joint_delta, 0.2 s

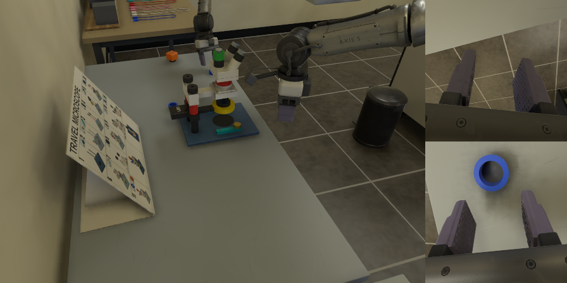R joints 62 63 -123 109 66 -30 -47, 290 -317 44, -5 31 -95, 98 17 0, 53. L joints 76 91 -108 134 66 -67 21, 280 409 233, 0 0 -100, -45 -89 0, 44. Torso joints 463. Base. Camera 645 1016 694, -21 -74 -64, -96 27 -1

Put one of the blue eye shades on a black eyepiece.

R473472513490460502546500
